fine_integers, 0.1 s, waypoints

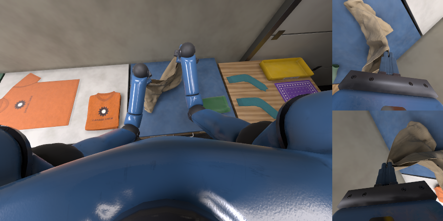R 703 -159 1171, 67 0 -74, -71 30 -64, 4. L 588 80 1097, 44 2 -90, 78 48 39, 2. Base. Head -6 67. Camera 88 -6 1724, 38 -4 -92, -11 -99 0
70335,-15943,117074,-14693,20131,-5671,354,58772,7985,109702,13916,23559,3446,220,0,0,0,-1057,11736

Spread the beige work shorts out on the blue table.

70331,-15941,117358,-14707,20058,-5688,553,59042,8261,110176,13932,23600,3429,0,8,26,-1,-1057,11736
